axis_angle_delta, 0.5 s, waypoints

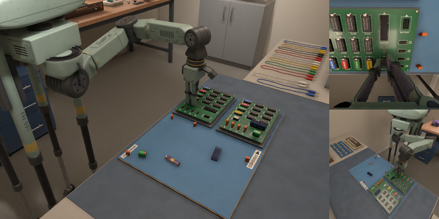R 614 240 51, 0 0 -100, -17 -99 0, 12. Base. Camera 877 -584 585, -35 75 -56, 90 43 1

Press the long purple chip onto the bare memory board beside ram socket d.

position: 0.0 0.0 0.3; rotation: 0.39 0.50 0.77 0.6; gripper: 2.7
base: 0.0 0.0 0.0
